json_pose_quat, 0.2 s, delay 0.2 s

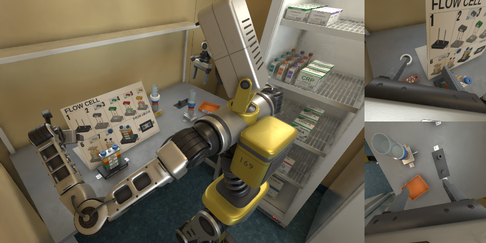R 568 -358 1063, 2 16 -99, 100 -2 2, 86. L 501 447 1037, 62 -33 -71, -46 -89 1, 89. Base. Camera -228 519 1606, 58 -55 -60, -65 -75 6
{"right": {"position": [0.568, -0.358, 1.063], "rotation": [0.050, -0.712, -0.698, -0.063], "gripper": 0.086}, "left": {"position": [0.501, 0.447, 1.037], "rotation": [0.096, 0.899, -0.217, 0.368], "gripper": 0.089}, "base": [0.000, 0.000, 0.000]}

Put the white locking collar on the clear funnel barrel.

{"right": {"position": [0.587, -0.388, 1.047], "rotation": [0.007, -0.648, -0.761, -0.007]}, "left": {"position": [0.539, 0.496, 0.968], "rotation": [0.071, 0.926, -0.203, 0.311], "gripper": 0.084}}
